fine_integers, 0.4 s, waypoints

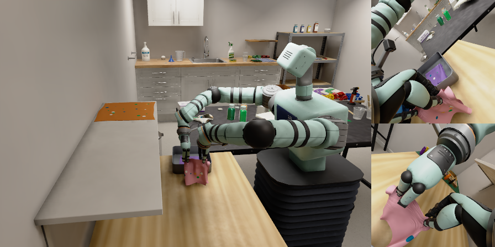R 553 -37 906, 0 0 -100, 13 99 0, 0, tips 14 30 106, 19 42 106, 2 40 106. L 476 -32 905, -1 1 -100, -11 99 1, 0, tips 12 -28 105, 18 -40 105, 4 -41 105. Base. Camera 673 964 1504, -11 -92 -38, -99 11 0
55332,-3730,90642,2060,31328,-20,0,1357,3022,10551,1898,4212,10556,242,4013,10565,47587,-3225,90522,1722,-31309,-144,0,1209,-2821,10509,1758,-3975,10466,441,-4121,10463,0,0,0

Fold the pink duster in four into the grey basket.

55513,-9318,89927,2438,31256,-27,0,1478,5608,9469,1574,2777,9902,408,3247,10107,47664,-8589,89872,1385,-31376,-13,0,1510,-5224,9546,1573,-2626,9768,417,-3630,10190,0,-1,-1
